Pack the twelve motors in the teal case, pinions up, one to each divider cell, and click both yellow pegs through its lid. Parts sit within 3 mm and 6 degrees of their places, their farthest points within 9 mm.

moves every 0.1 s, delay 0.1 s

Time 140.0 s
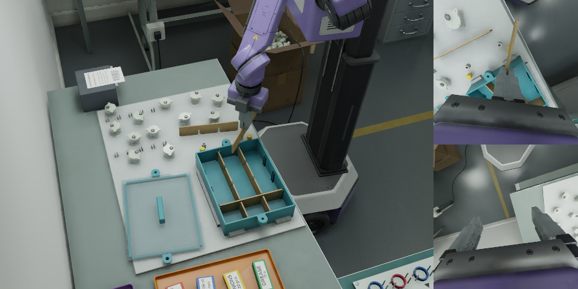C547 R510695598500600500520500402094e529612675 L523735479500600500585501448002e555610516

L497499454499527500500
L497500454500527500500
L498500454500527500500
L498500453499527500500
L498500453499527500500
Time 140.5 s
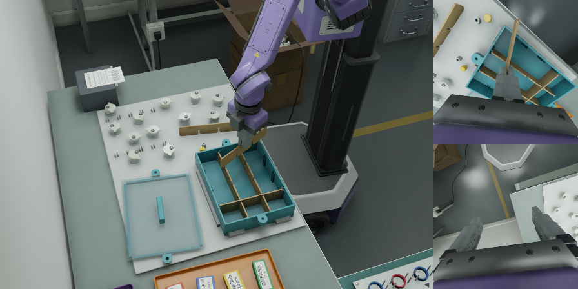C547 R510695598500600500520500402094e529612675 L522734463500600501564501423002e557614502

L498502454499527500500
L498506460500527500500
L498509467500525500500
L499508478499519500500
hold
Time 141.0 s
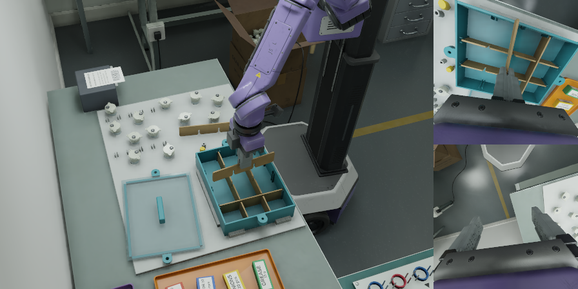C547 R510695598500600500520500402094e529612675 L521737448500600501535501406002e560620490

hold
hold
L500500500
hold
L500501500
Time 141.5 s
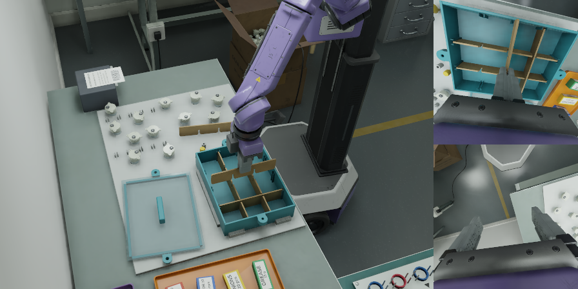C547 R510695598500600500520500402094e529612675 L521737447500600500531500405002e560621490

L500503500
L500505501
L500509500
L500513500
L500518500
